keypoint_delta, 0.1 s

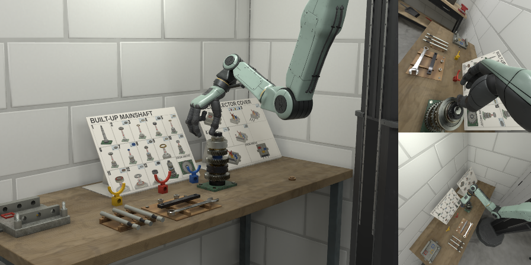R 25 331 1895, 1 100 0, -93 1 -37, 31, tips 22 36 147, 31 86 150, 8 87 150, -13 48 79. Base. Camera 1362, 0 17 98, 100 0 0

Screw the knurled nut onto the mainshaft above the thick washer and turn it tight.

R503500514503501502495500498t491497500i500500500m500500500r500500499 B500500500
